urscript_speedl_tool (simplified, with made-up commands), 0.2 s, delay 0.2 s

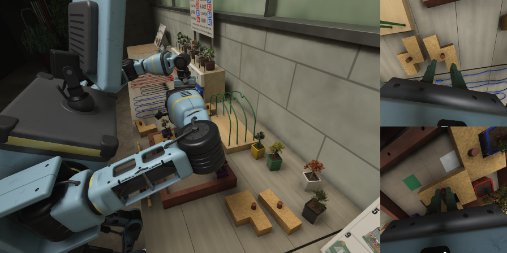R -71 517 646, 0 100 1, -4 -1 100, 13. L -57 481 983, 1 100 -1, -99 1 12, 34. Base. Camera 601, -4 56 83, 100 8 0

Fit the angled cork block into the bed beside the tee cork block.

right: speedl(in_tool([-0.001, 0.000, 0.022, 0.00, 0.00, 0.00]), a=5)
right: rq_move(255)
left: speedl(in_tool([0.000, 0.000, 0.000, 0.00, 0.00, 0.00]), a=5)
left: rq_move(177)
set_base([0.000, 0.000, 0.00])
